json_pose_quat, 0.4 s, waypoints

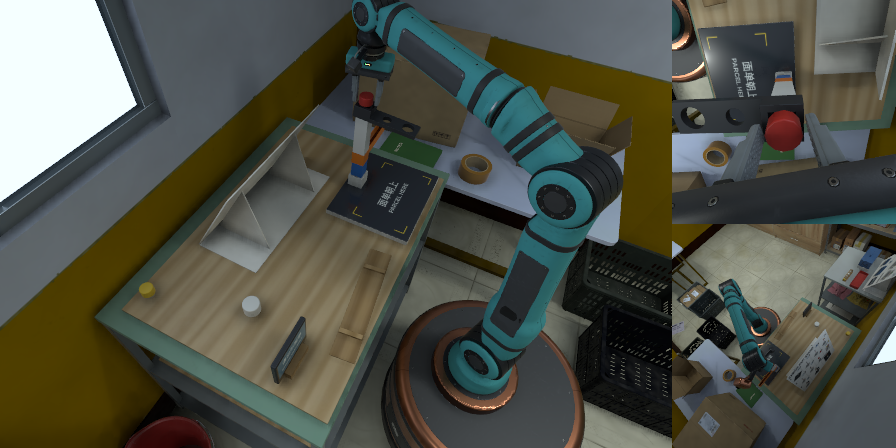R 604 -261 339, 0 0 -100, 99 14 0, 48. Base. Camera 297 618 959, 25 -58 -78, -90 -43 4
{"arm": {"position": [0.604, -0.261, 0.339], "rotation": [0.000, 0.654, 0.756, -0.001], "gripper": 0.048}, "base": [0.000, 0.000, 0.000]}

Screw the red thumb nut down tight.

{"arm": {"rotation": [0.002, 0.180, 0.984, -0.001]}}
